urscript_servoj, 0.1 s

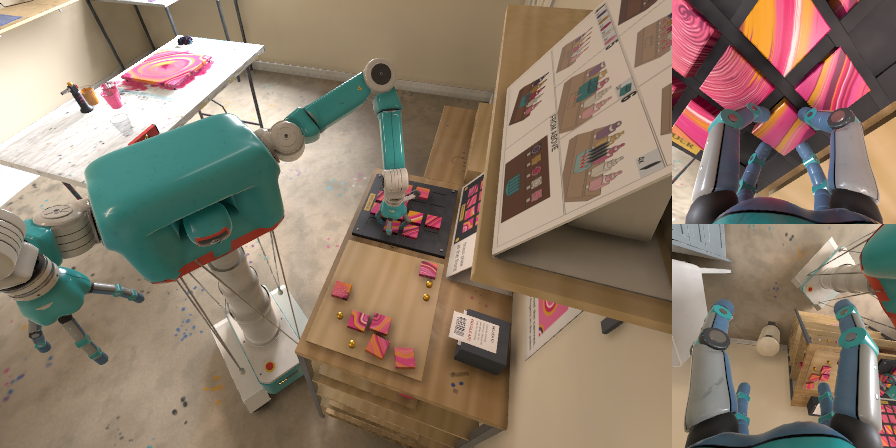R joints 99 69 -49 109 123 -115 -16, 342 -242 1268, 0 1 -100, 0 100 1, 126, tips 0 -73 123, 72 0 123, 0 72 123, -72 0 123. L joints 56 110 -96 125 -101 48 68, 246 519 883, 0 6 -100, 81 59 3, 45, tips 0 29 123, 29 0 123, 0 -29 122, -30 0 123. Torso joints 487. Base. Camera 775 -26 1781, -55 33 -76, 56 83 -4
servoj([1.7330, 1.2003, -0.8477, 1.9106, 2.1535, -2.0090, -0.2738]) # right
rq_move(0) # right
set_thumb([0.000, -0.073, 0.123]) # right
set_index([0.072, 0.000, 0.123]) # right
set_middle([0.000, 0.072, 0.123]) # right
set_ring([-0.072, 0.000, 0.123]) # right
servoj([0.9724, 1.9223, -1.6733, 2.1890, -1.7620, 0.8419, 1.1807]) # left
rq_move(163) # left
set_thumb([0.000, 0.029, 0.123]) # left
set_index([0.029, 0.000, 0.123]) # left
set_middle([0.000, -0.029, 0.122]) # left
set_ring([-0.030, 0.000, 0.123]) # left
set_torso([0.487])
set_base([0.000, 0.000, 0.0000])

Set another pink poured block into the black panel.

servoj([0.9675, 1.9218, -1.6789, 2.1503, -1.6767, 0.8128, 1.0929]) # left
rq_move(193) # left
set_thumb([0.000, 0.022, 0.120]) # left
set_index([0.017, 0.000, 0.119]) # left
set_middle([0.000, -0.017, 0.118]) # left
set_ring([-0.018, 0.000, 0.119]) # left
